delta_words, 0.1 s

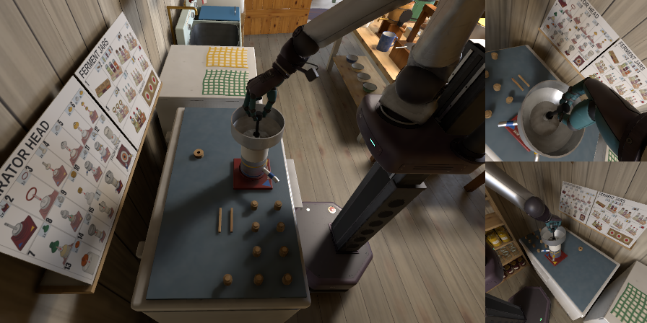R 67 485 593, -3 100 -4, -95 -4 -31, 15, tips 15 29 124, 24 59 126, 6 60 125, -10 43 56, -22 42 51. Base. Camera 801, 3 77 64, 100 -4 0

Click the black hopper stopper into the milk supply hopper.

R up 3 close 15t503525492i497486495m499488495r500500500l500500500 B500500500
